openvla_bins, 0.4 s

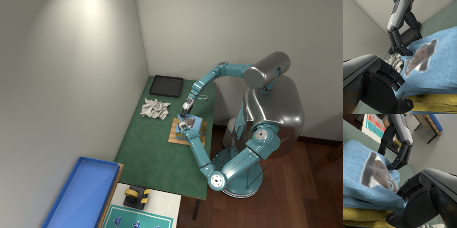R 106 10 1385, -11 74 67, -70 42 -58, 28, tips 15 25 124, 21 69 125, 4 69 125. L 80 119 1300, -4 44 90, 40 83 -38, 29, tips 15 -25 124, 21 -69 126, 4 -69 126. Base. Camera 1195, -5 -62 -78

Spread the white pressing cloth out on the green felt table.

129 127 129 129 128 128 95 128 126 128 128 130 128 128 129 128 128 128 127 126 130 127 95 128 130 128 128 126 128 128 126 128 128 128 128
